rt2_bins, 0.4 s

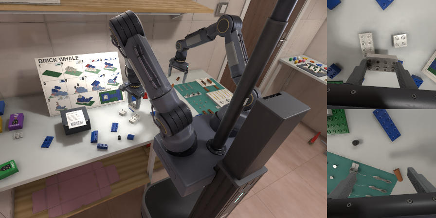R 541 -139 922, 0 0 -100, 90 43 -1, 103. L 418 212 885, 0 0 -100, 95 32 0, 57. Base. Camera -347 538 1551, 64 -44 -63, -47 -87 13

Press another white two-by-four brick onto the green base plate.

0 128 128 128 128 128 128 15 92 45 132 129 127 141 154 128 128 128
